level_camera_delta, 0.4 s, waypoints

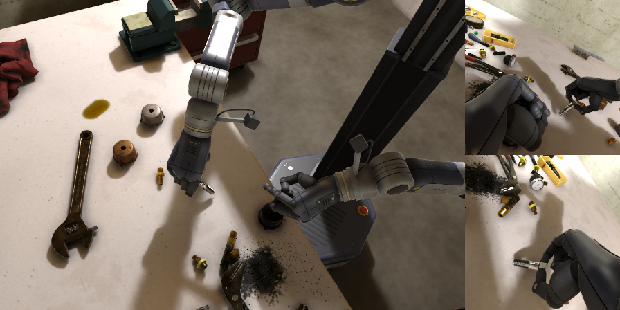R -23 732 359, 0 100 0, -30 0 -95, 2, tips 18 33 106, 18 57 108, 7 44 70, -10 41 62, -22 40 56. L 133 669 323, -73 50 47, 54 0 84, 0, tips 21 -44 80, 18 -48 125, 6 -44 75, -10 -40 66, -23 -39 59. Camera 773, 7 86 51, 100 -8 0

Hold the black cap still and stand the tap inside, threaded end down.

R500494500500500500499t501509496i502490495m500500497r500500498l501501498 L500500500500500500500t500499501i499500500l500500500
